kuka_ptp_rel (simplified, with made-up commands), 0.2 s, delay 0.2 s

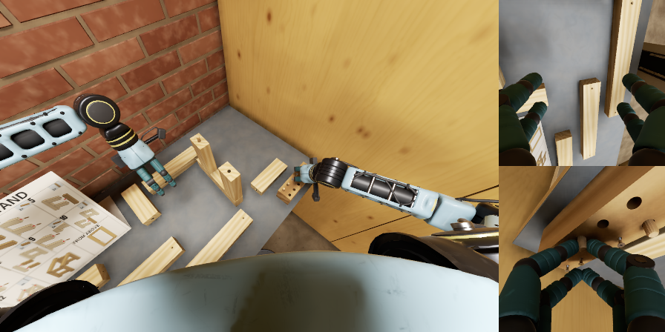R joints 8 64 -45 124 22 -64 -26, 415 -265 843, 47 -4 -88, 8 100 0, 5, tips 18 -10 131, 19 12 131, -19 6 130, -19 -6 130. L joints 89 63 -98 111 107 -84 83, 379 221 993, -29 -21 -93, -74 -57 36, 84, tips 19 50 131, 19 -50 131, -19 -49 131, -19 50 131. Torso joints 765. Base. Camera 119 -9 1449, 51 -7 -86, -13 -99 0

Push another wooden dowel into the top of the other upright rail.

R: PTP_REL {A1 0.77, A2 1.70, A3 1.17, A4 2.64, A5 2.21, A6 -1.82, A7 0.04}
R: GRIP(0.0)
L: PTP_REL {A1 0.01, A2 0.13, A3 0.00, A4 0.13, A5 -0.02, A6 0.02, A7 -0.01}
L: GRIP(83.7)
